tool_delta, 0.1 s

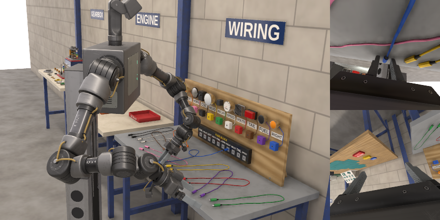R 116 632 1152, 82 57 12, -14 0 99, 110. L 1 847 1940, -61 76 -21, 33 0 -94, 30. Base. Camera 865, 1 27 96, 100 -3 0

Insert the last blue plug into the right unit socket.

R500500500 L500500500500500500470 B500500500
